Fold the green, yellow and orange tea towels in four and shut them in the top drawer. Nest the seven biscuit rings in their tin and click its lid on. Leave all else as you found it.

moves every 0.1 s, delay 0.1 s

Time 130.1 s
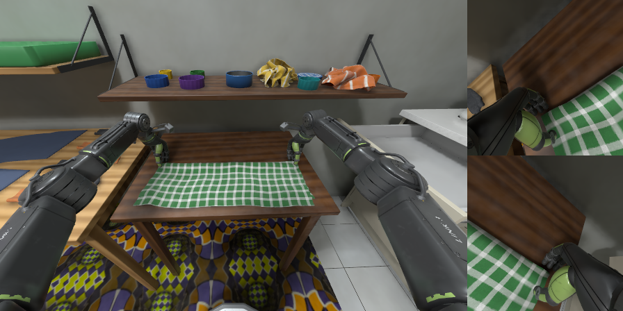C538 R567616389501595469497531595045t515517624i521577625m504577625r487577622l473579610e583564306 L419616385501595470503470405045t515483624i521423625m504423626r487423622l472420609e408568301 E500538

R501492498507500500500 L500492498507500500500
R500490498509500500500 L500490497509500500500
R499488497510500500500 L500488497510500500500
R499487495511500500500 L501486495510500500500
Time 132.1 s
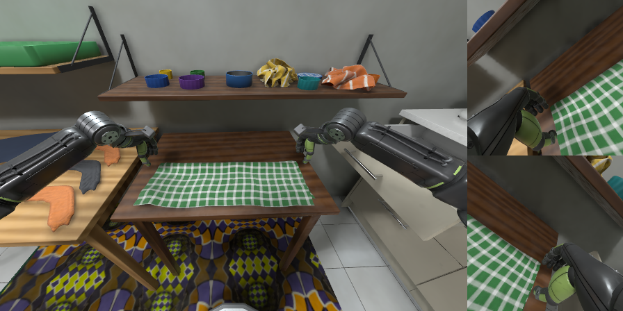C538 R565591367500600508498492600045t515517624i521577625m504577625r487577622l473579610e616562282 L422592363500600509503509400045t515483624i521423625m504423626r487423622l472420609e379566275 E500538

R492499500499491501500l500505500 L530499494499498499500r500494500l501496500
R490499501499488500500l500503500 L537500492499497499500l500497500
R488500501498486500500 L543500492499497499500
R488500501498486501500 L545499491499496499500
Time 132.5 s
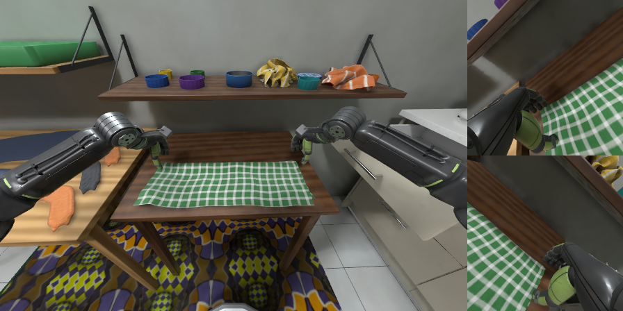C538 R561591368499600507482493598059t515510624i521584625m504584625r487585622l472587610e615562283 L436592361501600508507508401060t515491624i521416625m504415626r487415622l473413609e383568280 E500538

R487499501498485501500 L546499491498496499500
R486499501499485501500e495498506 L547499491498496498500e527499526
R487499501499485501500 L547499491499496498500
R487499501498485501500 L547500490499497499500
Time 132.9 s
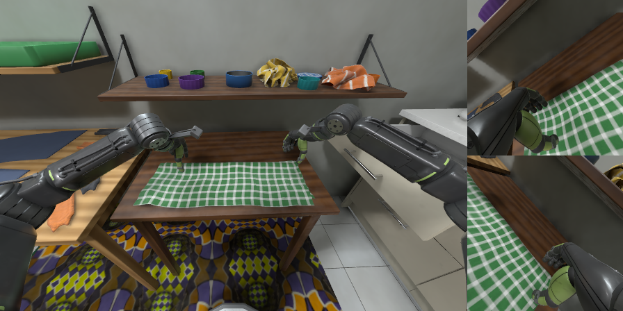C538 R555592368496600504461495592059t515510624i521584625m504584625r487585622l472587610e613562286 L456592357503600506513505401060t515491624i521416625m504415626r487415622l472413609e393569291 E500538

R486500500498485501500 L546500490499497499500
R486500501498485501500 L546500491499496498500
R486500501498485501500 L546499491499496498500
R487499501498486501500 L546499491498497499500e540496519
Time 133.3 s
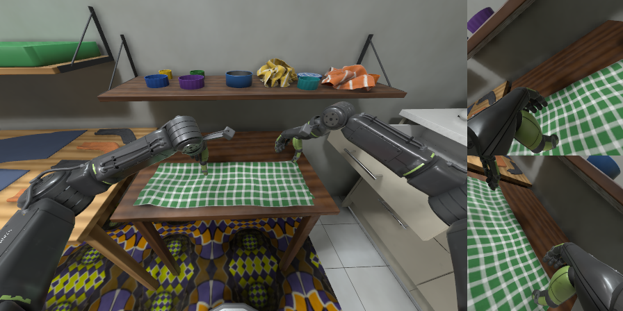C538 R549592369495600499441498581059t515510624i521584625m504584625r487585622l472587610e609562289 L477592354505600505519504402060t515491624i521416625m504415626r487415622l472413609e407569301 E500538

R486499500499486501500 L545500491499496499500
R486499500499485500500 L545499491499496498500
R487499501498486500500 L542500491499497498500e537489511
R488499501498488501500 L537499492499497499500e531478509
